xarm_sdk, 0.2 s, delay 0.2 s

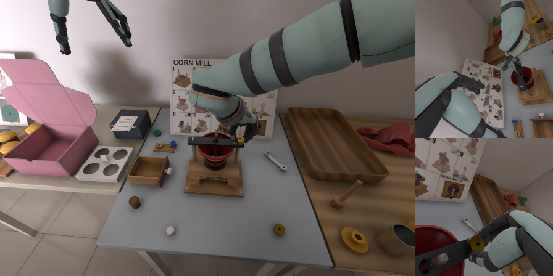R 522 -85 174, 0 -1 -100, 47 -88 0, 18, tips 13 23 104, 18 56 105, 6 52 104. L 515 198 411, 1 0 -100, -50 87 0, 81, tips 13 10 103, 20 -89 104, 5 -89 105. Base. Camera 178 1 501, 73 1 -68, 1 -100 0
right.set_servo_cartesian([522.0, -84.7, 173.8, 179.8, 0.4, 28.2])
right.set_gripper_position(192)
right.move_thumb(12.5, 23.5, 103.9)
right.move_index(18.0, 56.1, 105.3)
right.move_middle(6.2, 52.4, 104.2)
left.set_servo_cartesian([514.8, 197.9, 411.1, -180.0, 0.4, -150.1])
left.set_gripper_position(850)
left.move_thumb(12.9, 10.1, 103.1)
left.move_index(20.1, -88.6, 104.5)
left.move_middle(5.3, -89.4, 105.0)
base.move(0.0, 0.0, 0.0)

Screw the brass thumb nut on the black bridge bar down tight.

right.set_servo_cartesian([527.7, -82.4, 186.5, 179.8, 0.4, 27.2])
right.set_gripper_position(232)
right.move_thumb(12.4, 20.9, 104.0)
right.move_index(18.4, 58.6, 105.4)
right.move_middle(6.7, 54.5, 104.5)
left.set_servo_cartesian([512.7, 189.7, 400.8, -180.0, 0.3, -150.1])
left.set_gripper_position(534)
left.move_thumb(13.0, -10.5, 103.8)
left.move_index(19.9, -71.2, 104.8)
left.move_middle(5.2, -70.8, 105.0)
base.move(0.1, 0.1, 0.0)
